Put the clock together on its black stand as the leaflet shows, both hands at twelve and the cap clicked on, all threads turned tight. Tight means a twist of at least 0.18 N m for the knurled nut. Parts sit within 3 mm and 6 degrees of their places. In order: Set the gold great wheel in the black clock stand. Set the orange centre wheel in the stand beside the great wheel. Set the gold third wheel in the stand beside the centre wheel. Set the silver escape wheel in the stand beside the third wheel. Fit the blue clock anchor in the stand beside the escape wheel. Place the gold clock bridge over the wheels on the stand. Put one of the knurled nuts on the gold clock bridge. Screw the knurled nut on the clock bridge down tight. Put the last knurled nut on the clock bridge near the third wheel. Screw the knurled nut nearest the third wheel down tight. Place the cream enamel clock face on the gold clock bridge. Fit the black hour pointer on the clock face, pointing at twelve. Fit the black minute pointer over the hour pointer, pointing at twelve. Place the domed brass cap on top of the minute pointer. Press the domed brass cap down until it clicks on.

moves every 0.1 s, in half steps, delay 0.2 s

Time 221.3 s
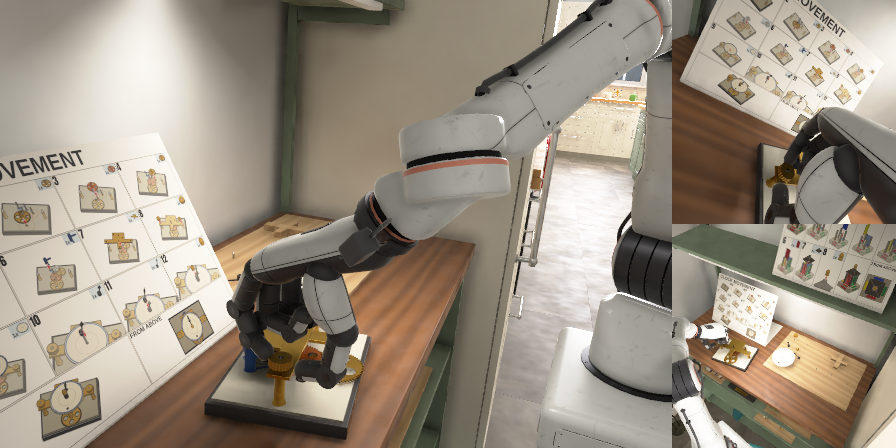C517 R493581384495600504418494556017t524540654i524595657m509562605r486557594l470555585e607480428

R521500512
R500500517i500496499
R479500524
R468500525i500499499
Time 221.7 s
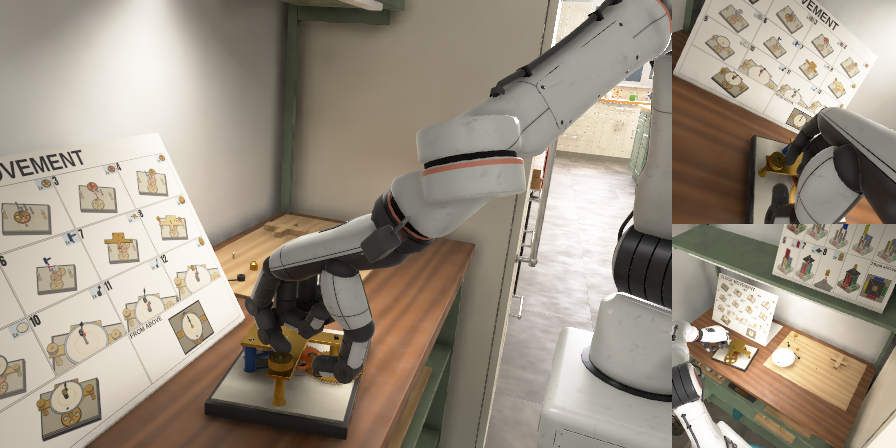C517 R497581387495600503418494557016t524540654i524593657m509562605r486557594l470555585e611478431

R471498517i500501500
R485500499
R498500482
R498500476
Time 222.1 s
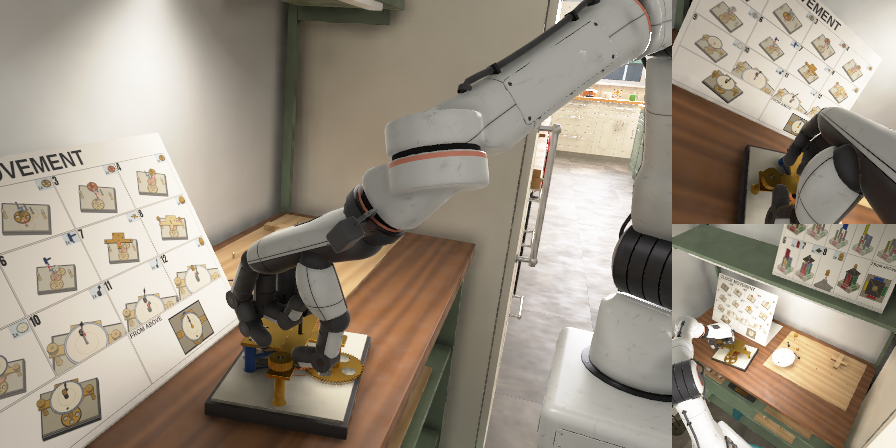C517 R490581391496600503418494557018t523538655i524593656m509562605r486557594l470555585e608479431

R493500476t504503500
R488498479t505504500
R484498484t506506499
R480500491
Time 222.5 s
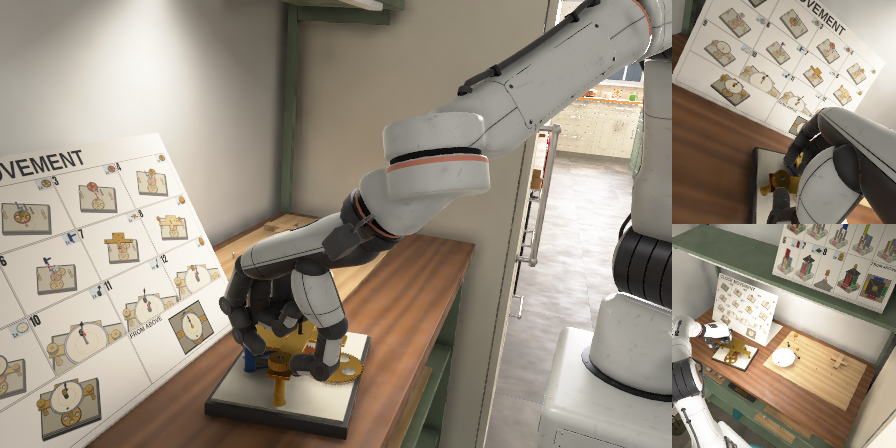C517 R489581386495600504418494556020t522536656i524593656m509562605r486557594l470555585e606480428

R486500493t503507498
R505500485t501506498
R527498478t499504499
R540498478t498499500
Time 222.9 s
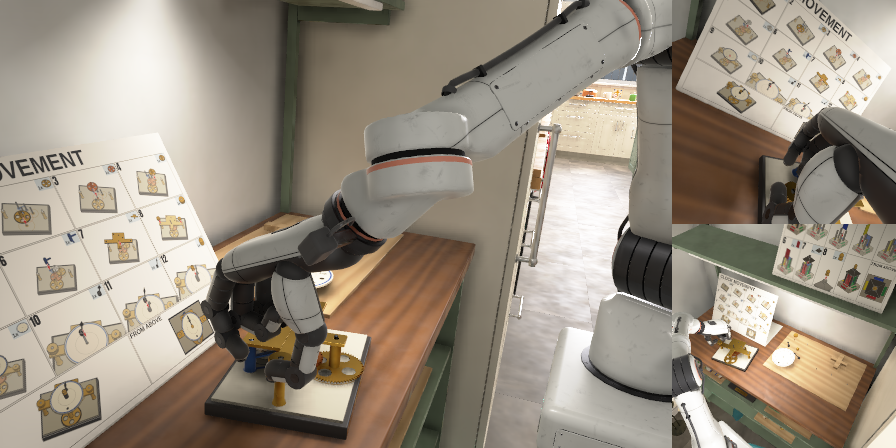C517 R485581383495600504418494557014t527542654i524593656m509562605r486557594l470555585e602482426

R539500486t498497501
R522500504t498496501
R509500518
R508502526
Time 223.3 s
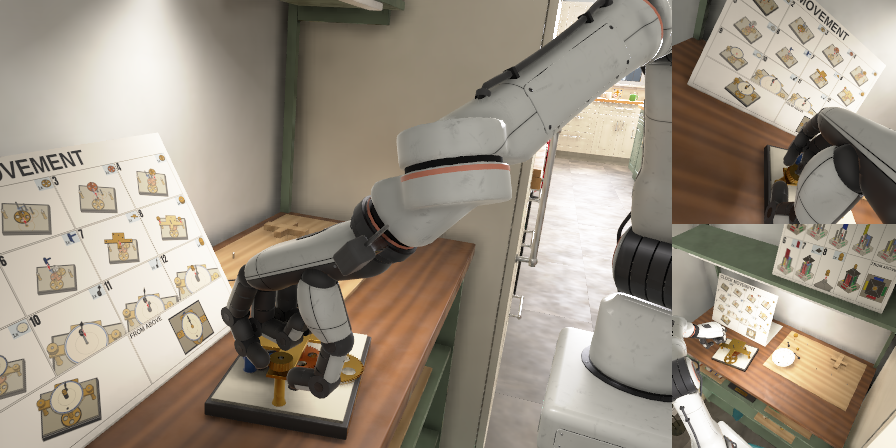C517 R491581379494600504418493557014t526543654i524593657m509562605r486557594l470555585e605481426

R512502526i499498499
Ri500497499
hold
Ri500496499
